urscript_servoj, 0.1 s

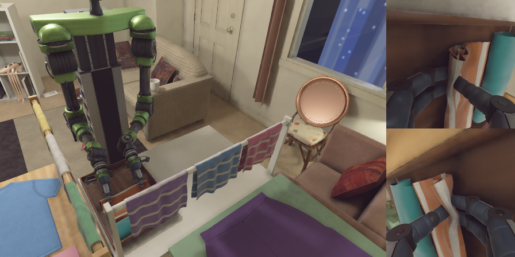R joints 1 -13 108 -34 -18 -145, 573 -259 35, 64 -10 -76, -75 15 -65, 0, tips 0 -8 144, 12 8 145, -12 8 145. L joints -45 6 89 -70 -42 -106, 574 -98 34, 64 -9 -76, 76 -4 65, 1, tips 0 9 144, 12 -9 145, -12 -9 145. Torso joints 551. Base. Camera 1355 -412 1004, -63 50 -59, 60 80 5
servoj([0.0111, -0.2280, 1.8918, -0.5862, -0.3101, -2.5280]) # right
rq_move(255) # right
set_thumb([0.000, -0.008, 0.144]) # right
set_index([0.012, 0.008, 0.145]) # right
set_middle([-0.012, 0.008, 0.145]) # right
servoj([-0.7865, 0.0970, 1.5540, -1.2231, -0.7336, -1.8473]) # left
rq_move(253) # left
set_thumb([0.000, 0.009, 0.144]) # left
set_index([0.012, -0.009, 0.145]) # left
set_middle([-0.012, -0.009, 0.145]) # left
set_torso([0.551])
set_base([0.000, 0.000, 0.0000])

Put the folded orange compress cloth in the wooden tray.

servoj([0.0111, -0.2272, 1.8970, -0.5770, -0.3149, -2.5381]) # right
rq_move(228) # right
set_thumb([0.000, -0.018, 0.145]) # right
set_index([0.012, 0.017, 0.146]) # right
set_middle([-0.012, 0.017, 0.146]) # right
servoj([-0.7867, 0.0955, 1.5607, -1.2177, -0.7355, -1.8545]) # left
rq_move(227) # left
set_thumb([0.000, 0.018, 0.145]) # left
set_index([0.012, -0.017, 0.146]) # left
set_middle([-0.012, -0.017, 0.146]) # left
set_base([0.000, 0.000, -0.0001])
